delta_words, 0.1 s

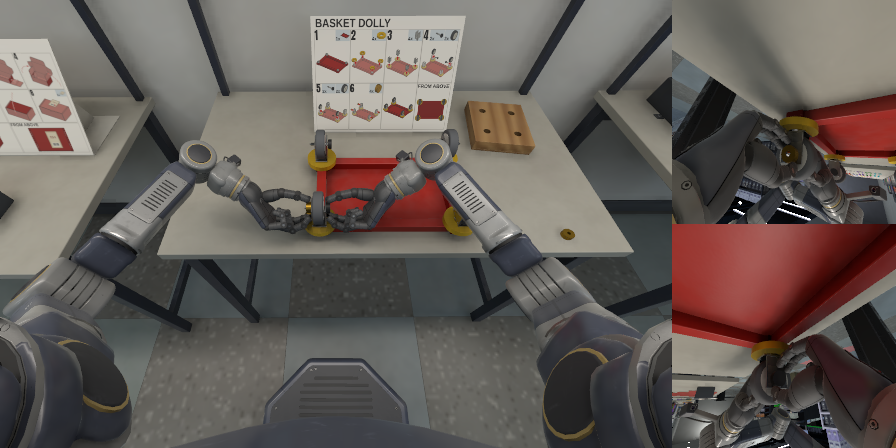R -8 514 371, -100 0 -2, 1 91 -43, 29, tips 15 25 125, 24 69 125, 6 69 125, -10 40 66, -21 39 59. L -70 513 370, 100 0 3, -1 -87 49, 30, tips 15 -24 124, 24 -69 126, 6 -69 125, -10 -40 66, -21 -39 59. Base. Head 0 57. Camera 598, 0 84 54, 100 0 0

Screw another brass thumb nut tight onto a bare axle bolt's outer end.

R left 2 up 2 away 1 tipaway 0 close 8t500505500i500495500m500496500l500500500 L right 2 up 1 away 1 tipaway 0 close 7t500496500i500505500m500505500r500500500l500500500 B500500500
